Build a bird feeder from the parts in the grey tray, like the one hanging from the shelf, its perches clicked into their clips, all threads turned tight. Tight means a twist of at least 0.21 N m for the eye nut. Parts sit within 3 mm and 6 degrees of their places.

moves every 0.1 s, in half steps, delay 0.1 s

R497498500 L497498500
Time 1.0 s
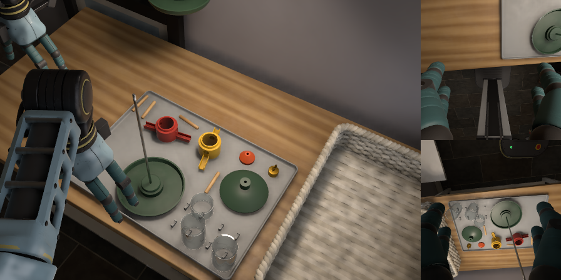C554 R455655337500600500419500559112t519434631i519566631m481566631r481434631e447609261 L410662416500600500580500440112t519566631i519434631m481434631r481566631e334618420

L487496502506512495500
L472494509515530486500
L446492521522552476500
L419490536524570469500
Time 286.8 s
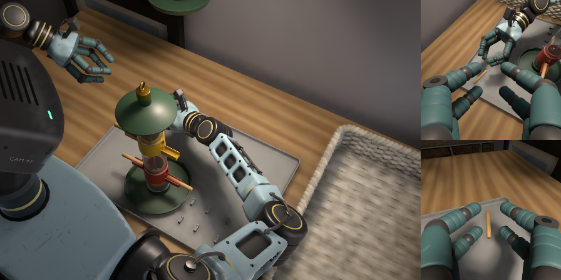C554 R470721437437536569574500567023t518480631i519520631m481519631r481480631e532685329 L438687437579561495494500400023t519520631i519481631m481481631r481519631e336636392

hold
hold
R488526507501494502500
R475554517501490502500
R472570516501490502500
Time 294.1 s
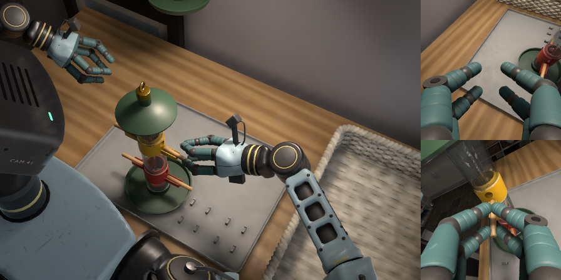C554 R491687375413536534548543577000t518494631i519507630m481514632r481493632e557665282 L438686436579561495494500400023t519520631i519481631m481481631r481519631e336636392

hold
R500500497
hold
Rt500502499
Rt500500499i500498499m500492497r500505498
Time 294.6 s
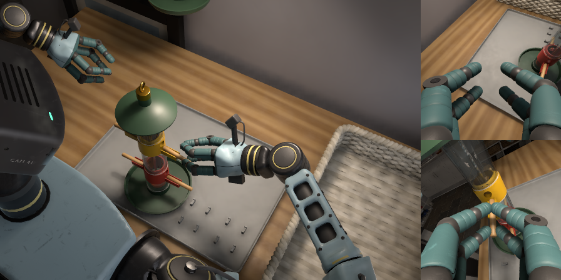C554 R491688376413536534548543577000t518494630i519507630m481514632r481493632e557665282 L438687436579561495494500400023t519520631i519481631m481481631r481519631e336636392

Rt500493500i500506500m500498498r500497499
Rt500485501i500514501m500505499r500489500
Rt500484501i500516501m500507499r500487500
Rt500489501i500511501m500507500r500488500
R499498498t500496500r500493500
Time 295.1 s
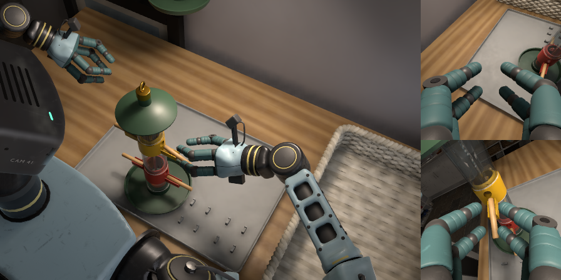C554 R491688376413536534548543577024t518479631i519520631m481518631r481483632e557665282 L438687436579561495494500400023t519520631i519481631m481481631r481519631e336636392

Rm500502500r500497500
hold
Rt500501500i500499500
hold
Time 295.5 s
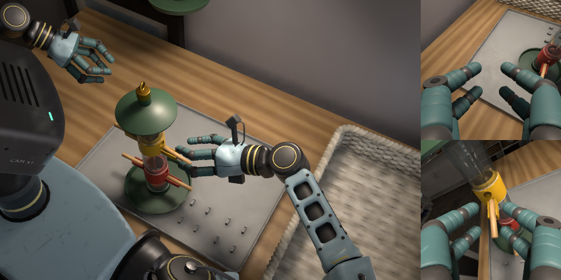C554 R491687376413536534548543577028t518477631i519522631m481521631r481479631e557665282 L438687436579561495494500400023t519520631i519481631m481481631r481519631e336636392

hold
Rt500501500
hold
R499496498
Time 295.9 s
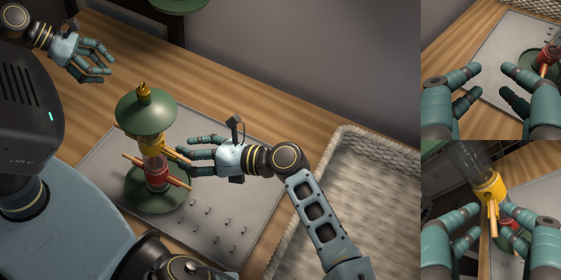C554 R491687376413536534548543577026t518479631i519521631m481521631r481479631e557665282 L438687436579561495494500400023t519520631i519481631m481481631r481519631e336636392

R495490506
R489488518501498502500
R479492536502496503500
R474498545502496503500
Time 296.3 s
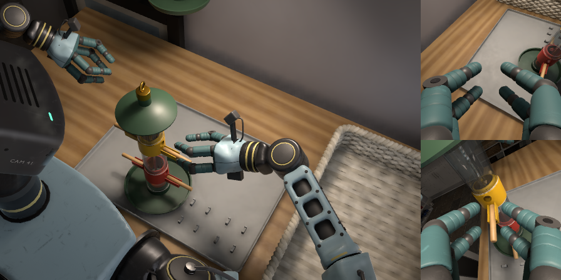C554 R490686378413536534547543577026t518479631i519521631m481521631r481479631e557666284 L438687436579561495495500400023t519520631i519481631m481481631r481519631e336636392

R474506542502496503500
R480510530
R489512516
R496514505
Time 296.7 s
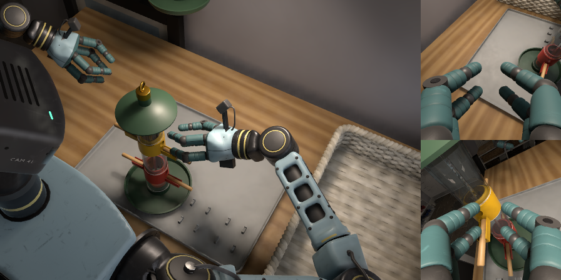C554 R486687385411534532545543579026t518479631i519521631m481521631r481479631e556669293 L438687436579561495495500400023t519520631i519481631m481481631r481519631e336636392

R501514502
R503512500
R502510499r500502499
Rr500504499
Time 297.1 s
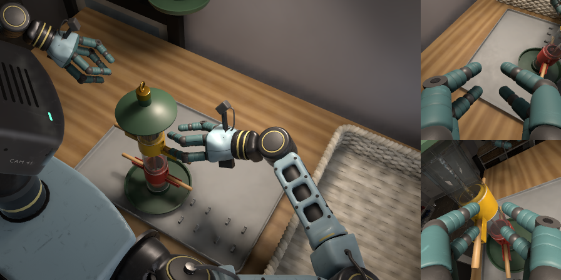C554 R486689386411533532545543578026t518479631i519521631m481521631r481475632e556670294 L438687436579561495494500400023t519520631i519481631m481481631r481519631e336636392

Rr500506499
Rr500507499
Rr500508499
Rr500509498
R499490496
R502474493r500510498
R522464486505502494500r500510498
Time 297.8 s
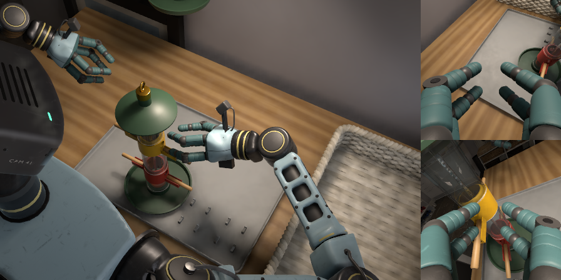C554 R486689385411533532545544578026t518479631i519521631m481521631r481476631e556670294 L438687436579561495494500400023t519520631i519481631m481481631r481519631e336636392

R549464475507506490500r500504499
R582474473513514480500r500498501
R610486479515522471500r500495501e508452428
R623498487515528461500
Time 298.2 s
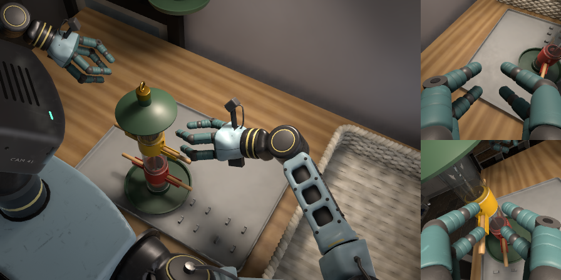C554 R493683383415537537550538578026t518479631i519521631m481521631r481484630e557666288 L438687436579561495494500400023t519520631i519481631m481481631r481519631e336636392

R624506494511534452500
R619510498508536454500
R616512500506536458500
R598510500506534465500
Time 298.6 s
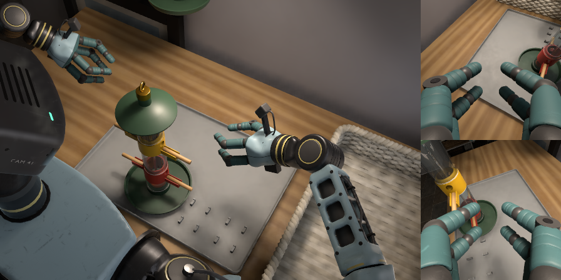C554 R514684382435553554571517569026t518479631i519521631m481521631r481479631e557658276 L438687436579561495494500400023t519520631i519481631m481481631r481519631e336636392

R573508500504528472500
R542504499504520482500
R519502498
hold
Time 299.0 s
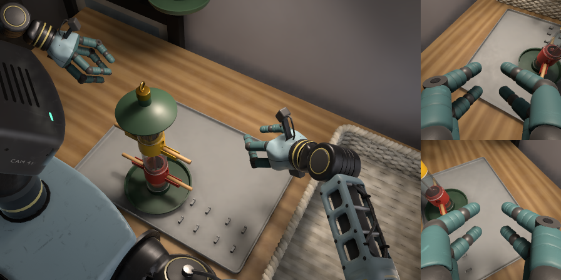C554 R529686383455561565583502556026t518479631i519521631m481521631r481479631e556655270 L438687436579561495494500400023t519520631i519481631m481481631r481519631e336636392

hold
hold
hold
hold
